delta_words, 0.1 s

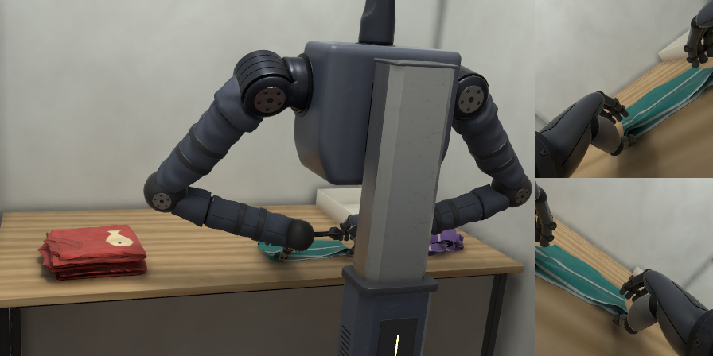R 256 577 1623, -24 84 49, -29 -54 79, 37, tips 15 21 125, 21 73 126, 4 72 126, -14 73 123, -29 74 110. L 75 578 1555, -10 84 53, 23 54 -81, 36, tips 15 -21 125, 21 -73 126, 4 -71 125, -14 -72 123, -29 -74 110. Base. Camera 610, 2 24 97, 100 -7 0

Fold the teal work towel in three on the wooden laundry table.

R right 2 up 5 near 10 tipnear 2 tipright 1 open 8t500496500i500504500m500504500r502504498l501504499 L right 4 up 5 near 9 tipnear 2 tipright 1 open 9t500504500i500496500m500495500r501495498l501495499 B500500500
